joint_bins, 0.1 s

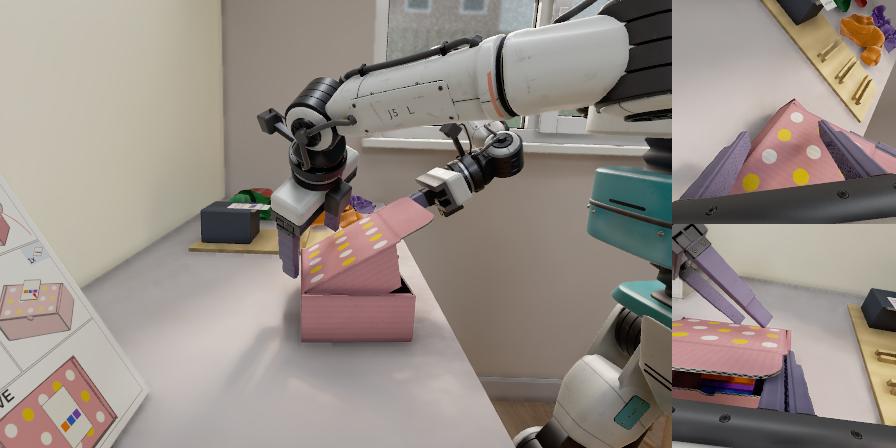R joints 101 26 -128 131 17 -84 125, 505 -103 106, 86 4 -50, 4 -100 -2, 2. L joints 87 19 -98 59 129 -55 -8, 597 -28 95, 4 -67 -74, -56 -63 54, 96. Torso joints 327. Camera 584 652 277, -3 -98 -21, -100 3 3

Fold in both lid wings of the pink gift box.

128 128 128 128 128 128 128 47 128 128 128 128 128 128 128 191 128
